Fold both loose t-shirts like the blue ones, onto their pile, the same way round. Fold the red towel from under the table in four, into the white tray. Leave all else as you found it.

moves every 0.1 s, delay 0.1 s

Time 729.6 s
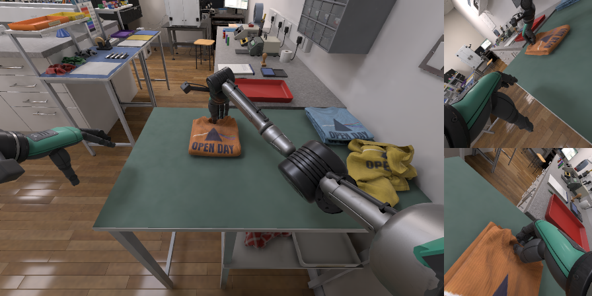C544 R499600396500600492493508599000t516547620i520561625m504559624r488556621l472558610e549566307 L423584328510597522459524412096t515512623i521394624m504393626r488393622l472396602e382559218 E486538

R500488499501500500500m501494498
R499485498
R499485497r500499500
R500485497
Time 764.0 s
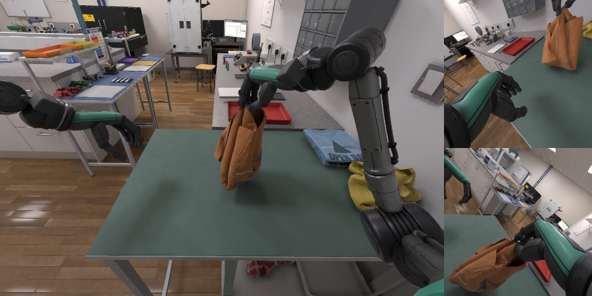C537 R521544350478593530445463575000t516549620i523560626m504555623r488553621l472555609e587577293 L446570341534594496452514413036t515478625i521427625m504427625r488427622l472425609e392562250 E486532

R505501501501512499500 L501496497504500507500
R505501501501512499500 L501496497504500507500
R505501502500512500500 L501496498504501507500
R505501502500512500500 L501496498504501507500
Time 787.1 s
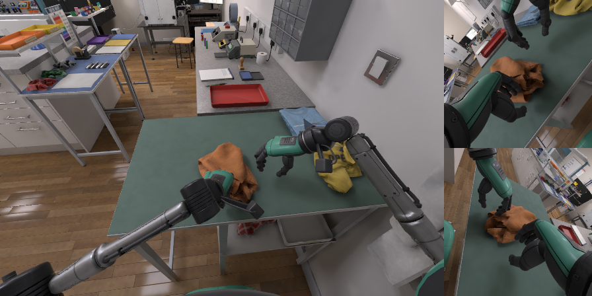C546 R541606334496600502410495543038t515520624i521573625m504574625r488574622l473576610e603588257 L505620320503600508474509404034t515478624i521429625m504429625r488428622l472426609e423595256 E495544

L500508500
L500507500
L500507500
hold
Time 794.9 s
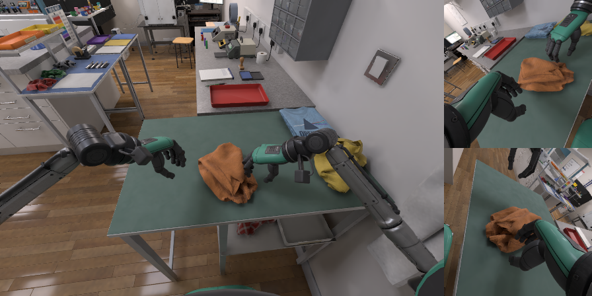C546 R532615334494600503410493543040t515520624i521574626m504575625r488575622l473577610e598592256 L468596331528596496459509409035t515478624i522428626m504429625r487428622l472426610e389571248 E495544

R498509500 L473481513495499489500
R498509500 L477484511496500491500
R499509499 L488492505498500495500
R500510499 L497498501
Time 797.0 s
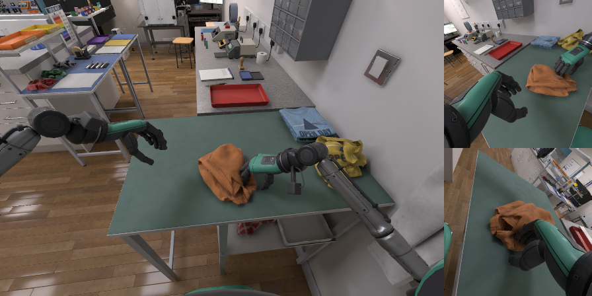C546 R531624334494600503410493542040t515519624i521574625m504574625r488574622l473576610e597593253 L458589336542590491461509409040t515481625i521426626m504425625r487426622l472423610e387568247 E495544

Rt501513498i500493499m500496499l500496500
Rt501512498i500493499m500495499r500498500l500497500
Rt500508498i500494499m500495499r500497500l500497500
Rt501510497i499492498m500494499r500497500l500497500
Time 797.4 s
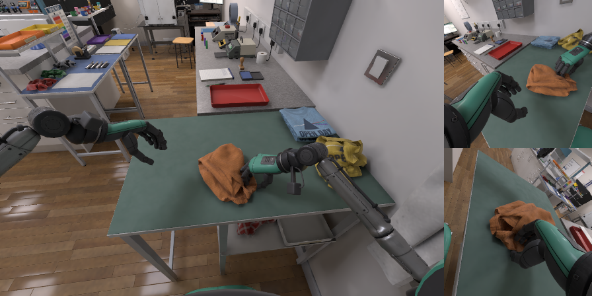C546 R531624334494600503410493542024t516531623i521569625m504571625r488568622l472570610e597593253 L458589335542590491461509408040t515481625i521426626m504425625r487426622l472423610e387568246 E495544

Rt500507499i499493499r500497500l500497500
Rt500507498i500494499m500496500r500497500l500497500
Rt500503499i500495499m500496500r500497500l500497500
Rt500504499i500494499m500496500r500496500l500497500
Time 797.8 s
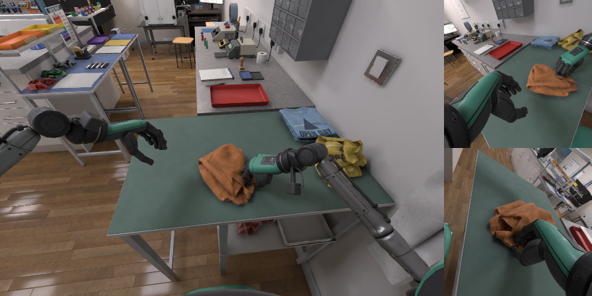C546 R531624334494600503410493542009t516540621i520563624m504566624r488564622l472566610e597593253 L458589335542590491461509408040t515481625i521426626m504425625r487426622l472423610e387568247 E495544

Rt500502500l500497500
Rt501506499i500494499m500496500r500497500
Rl500498500
Rt501509497i500492498m500495499r500497500l500497500
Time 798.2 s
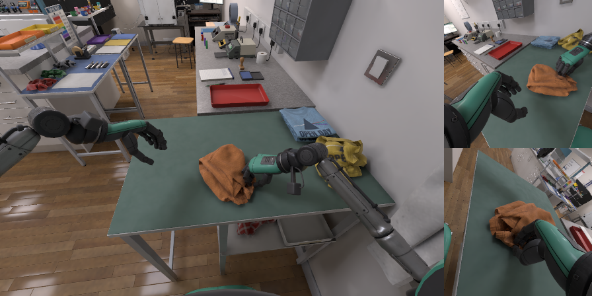C546 R531624334494600503410493542004t516543620i521560624m504563624r488561622l472563610e597593253 L458589335542590491461509408040t515481625i521426626m504425625r487426622l472423610e387568246 E495544

Rm500495499
Rt501512495i499489497m501493498r500497500l500498500
Rl500498500
Rt502516492i499486495m500492497r500498500
Rt502517492l500498500
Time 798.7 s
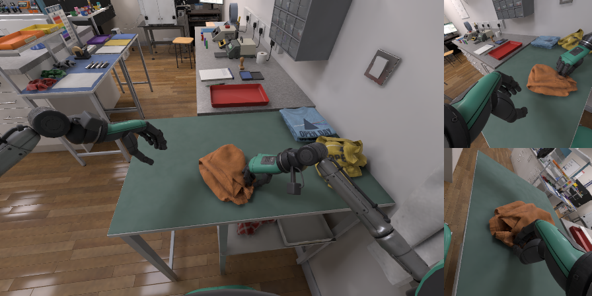C546 R531624334493600503410493542001t516544621i520559625m504560624r488557622l472558610e597593253 L458589335542590491461509408040t515481625i521426626m504425625r487426622l472423610e387568247 E495544

Rt502518491i500485494m500492497r500498500
hold
Rt502519491m501492497l500499500
hold
Ri499484494m501491497r500499500
Rl500499500
hold
Rt502520490
Rr500499500
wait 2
Ri499483494m500491496
R501497501
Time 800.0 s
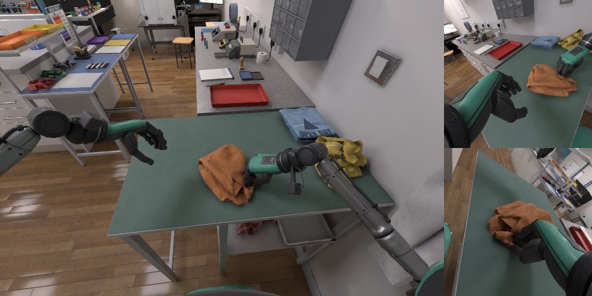C546 R531624334493600504410493542000t516544621i521559625m504559625r488554622l472556610e597593253 L458589335542590491461509408040t515481625i521426626m504425625r487426622l472423610e387568247 E495544

R499486503500501501500l500499500
R498477504m501490497r500499500
R497474505501502501500t503521490
R496474505501502501500i500483493l501499500
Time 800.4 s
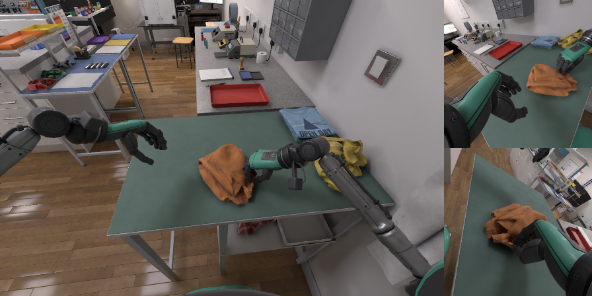C546 R530618335492600504410492544000t516544621i520558625m504558625r488553622l472555610e597592256 L458589335542590491461509408040t515481625i521426626m504425625r487426622l472423610e387568246 E495544

R497475505500502502500t503522489i500482493r500499500e496499509
R496470507501502503500m500490495l500499500e495499511
R494463509502502504500e495498514
R493458511503502505500t503523489r500499500
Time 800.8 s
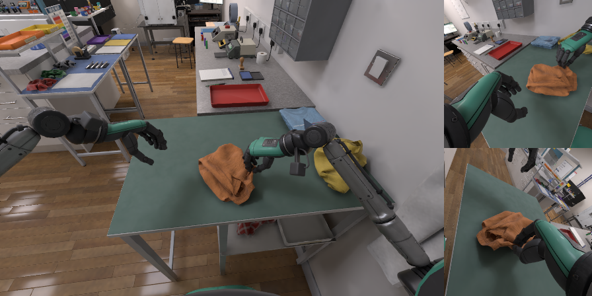C546 R528605338489599506412488546000t516543622i520558625m504558626r488552622l472554610e595591261 L458589336542590491461509408040t515481625i521426626m504425625r487426622l472423610e387568246 E495544

R493457512504502506500
R494458512504502506500l500499500
R493457511503502506500
R493457511503502506500
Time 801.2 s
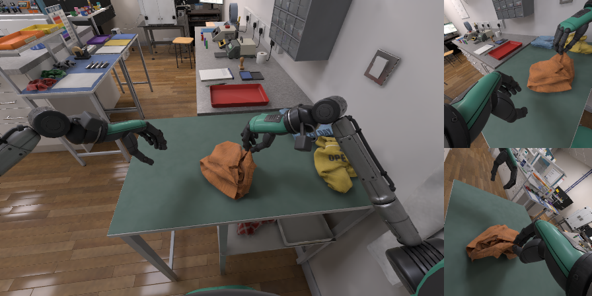C546 R525589343482598511415479548000t517544622i520558626m504557625r488551622l472554610e594590267 L458589335542590491461509408040t515481625i521426626m504425625r487426622l472423610e387568246 E495544

R493458512503502507500
R493457511504502507500
R493456509505501507500
R493455507505501508500e489492519
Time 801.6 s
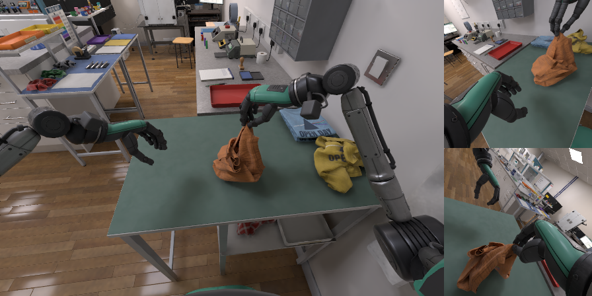C546 R522570348473595516419468549000t517544622i520559626m504555625r488551622l472553610e590586277 L458589335542590491461509408040t515481625i521426626m504425625r487426622l472423610e387568246 E495544

R493455506505500508500e488491519
R493455507504500508500e489488519
R493455507505500508500e489486519
R493455507505500508500
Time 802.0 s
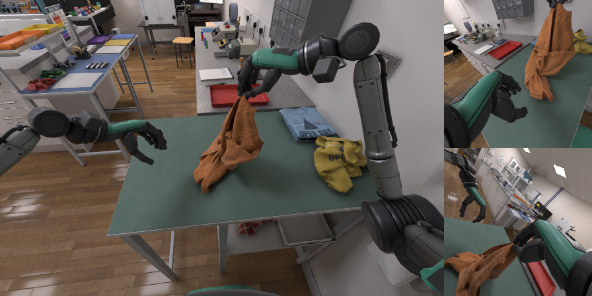C546 R518550351462590523423456547000t517544622i520559626m504555624r488551622l472553610e586581285 L458589335542590491461509408040t515481625i521426626m504425625r487426622l472423610e387568246 E495544

R493455507505500508500
R494456505505500508500
R495459502504499508500
R495461500504499507500
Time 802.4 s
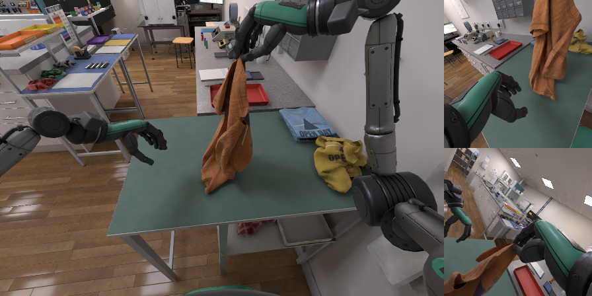C546 R515528354451582529430443542000t517544622i520559626m504555624r488551622l472553610e580572295 L458589335542590491461509408040t515481625i521426626m504425625r487426622l472423610e387568246 E495544

R495461499504499507500
R495461498504498507500
R496461499505498507500
R496461499505499507500
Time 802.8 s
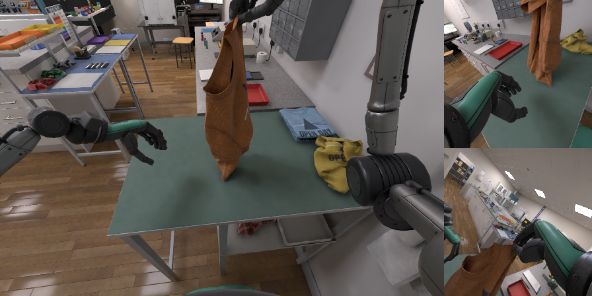C546 R512513354443576532434434538000t517544622i520559626m504555624r488551622l472553610e578567299 L458589335542590491461509408040t515481625i521426626m504425625r487426622l472423610e387568246 E495544

R495461499504499508500
R496469499503499506500
R498485499
hold
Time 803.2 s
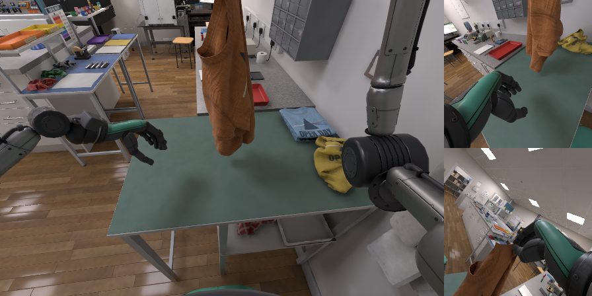C546 R510497354435567535441426532000t517544622i520559626m504555624r488551622l472553610e574559304 L458589335542590491461509408040t515481625i521426626m504425625r487426622l472423610e387568246 E495544

hold
hold
R501500500 E502493
E508472
